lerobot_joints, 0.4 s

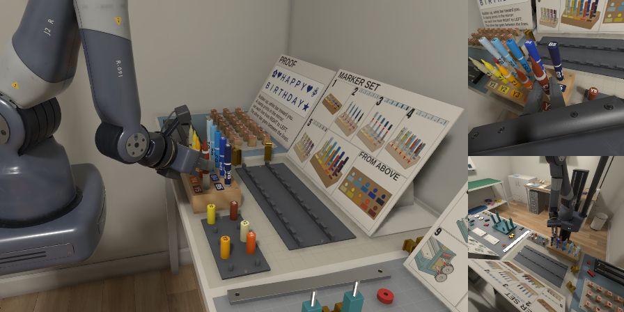R joints 23 38 139 -57 -59 2, 393 33 111, 72 47 -50, 55 -84 0, 14. Torso joints 501. Base. Camera 247 -653 441, 27 87 -41, 96 -29 2
{"j1.pos": 23.1, "j2.pos": 38.3, "j3.pos": 139.3, "j4.pos": -57.5, "j5.pos": -58.7, "j6.pos": 2.3, "grip.pos": 13, "t1.pos": 500.8, "forward.pos": 0.0, "left.pos": 0.0, "turn_left.pos": 0.0}

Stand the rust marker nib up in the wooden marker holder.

{"j1.pos": 23.1, "j2.pos": 48.0, "j3.pos": 137.9, "j4.pos": -53.8, "j5.pos": -63.2, "j6.pos": -5.3, "grip.pos": 0, "t1.pos": 500.8, "forward.pos": 0.0, "left.pos": -0.1, "turn_left.pos": 0.0}
